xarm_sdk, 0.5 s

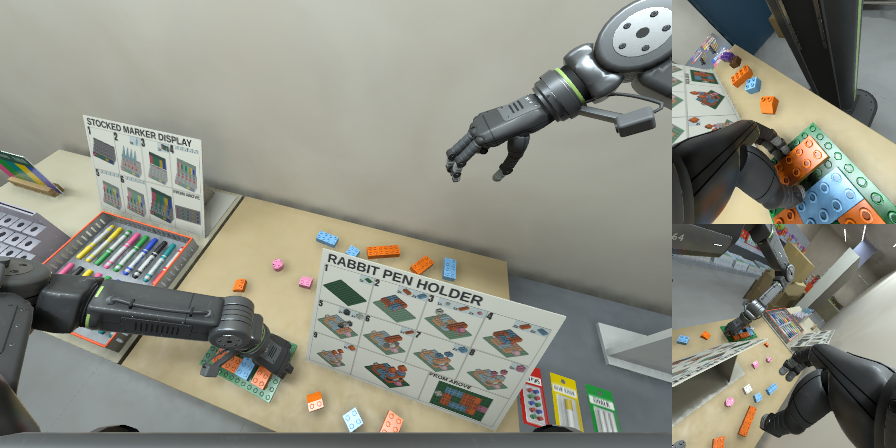R 450 -220 421, 0 1 -100, 7 100 1, 51, tips 13 7 105, 20 71 105, 6 71 105, -8 34 56, -18 33 50. L 259 150 32, 12 29 -95, 38 87 31, 41, tips 13 -12 104, 19 -65 105, 5 -66 105, -8 -33 53, -17 -32 48. Base. Head 0 52. Camera 129 -1 703, 62 0 -78, 0 -100 0
right.set_servo_cartesian([450.2, -220.2, 421.3, 179.6, -0.1, 176.1])
right.set_gripper_position(538)
right.move_thumb(12.8, 7.3, 104.6)
right.move_index(19.7, 70.9, 105.0)
right.move_middle(5.6, 70.9, 105.3)
right.move_ring(-8.3, 33.6, 55.5)
right.move_little(-17.8, 32.6, 50.1)
left.set_servo_cartesian([258.7, 149.7, 32.1, 161.8, -0.3, 156.3])
left.set_gripper_position(430)
left.move_thumb(13.1, -12.3, 104.1)
left.move_index(19.4, -65.3, 105.4)
left.move_middle(4.9, -66.0, 105.4)
left.move_ring(-8.0, -33.4, 53.0)
left.move_little(-17.4, -32.3, 48.4)
base.move(0.0, 0.0, 0.0)
head.move(0.0, 51.6)

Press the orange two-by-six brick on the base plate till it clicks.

right.set_servo_cartesian([450.2, -220.0, 421.3, 179.6, -0.2, 176.1])
right.set_gripper_position(539)
right.move_thumb(12.8, 7.6, 104.6)
right.move_middle(5.6, 70.8, 105.4)
right.move_ring(-8.4, 33.8, 55.1)
right.move_little(-17.6, 32.6, 50.1)
left.set_servo_cartesian([264.1, 160.3, 32.5, 161.3, 0.0, 156.3])
left.set_gripper_position(425)
left.move_thumb(13.0, -12.5, 104.1)
left.move_index(19.3, -65.4, 105.4)
left.move_ring(-8.0, -33.4, 54.8)
left.move_little(-17.5, -32.5, 49.2)
base.move(0.1, -0.1, 0.0)
head.move(0.2, 51.7)
